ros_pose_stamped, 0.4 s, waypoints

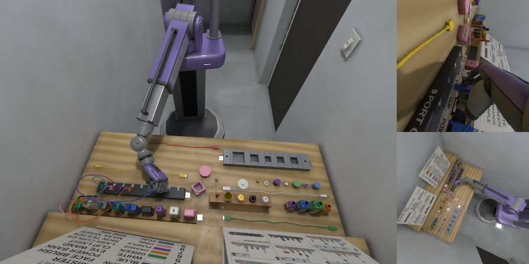R 785 -182 55, 79 -26 -56, 37 93 8, 0, tips 17 38 104, 20 56 103, 7 33 70, -8 28 64, -17 31 56. Base. Camera 1032 -8 891, -55 4 -83, 9 100 -2
pose: {position: {x: 0.7849, y: -0.1822, z: 0.0553}, orientation: {x: 0.184, y: 0.863, z: -0.053, w: 0.467}}
gripper: {position: 0.0000}
thumb: {thumb_x: 0.0172, thumb_y: 0.0376, thumb_z: 0.1036}
index: {index_x: 0.0199, index_y: 0.0563, index_z: 0.1033}
middle: {middle_x: 0.0065, middle_y: 0.0328, middle_z: 0.0702}
ring: {ring_x: -0.0076, ring_y: 0.0282, ring_z: 0.0642}
little: {little_x: -0.0168, little_y: 0.0310, little_z: 0.0565}
base: {forward: 0.0000, left: 0.0000, turn_left: 0.000}

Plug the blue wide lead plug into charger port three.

pose: {position: {x: 0.7843, y: -0.1826, z: 0.0506}, orientation: {x: 0.184, y: 0.863, z: -0.053, w: 0.468}}
gripper: {position: 0.0002}
thumb: {thumb_x: 0.0187, thumb_y: 0.0500, thumb_z: 0.0957}
index: {index_x: 0.0221, index_y: 0.0438, index_z: 0.0944}
middle: {middle_x: 0.0065, middle_y: 0.0329, middle_z: 0.0702}
ring: {ring_x: -0.0077, ring_y: 0.0283, ring_z: 0.0629}
little: {little_x: -0.0163, little_y: 0.0308, little_z: 0.0579}
base: {forward: 0.0000, left: 0.0001, turn_left: 0.000}
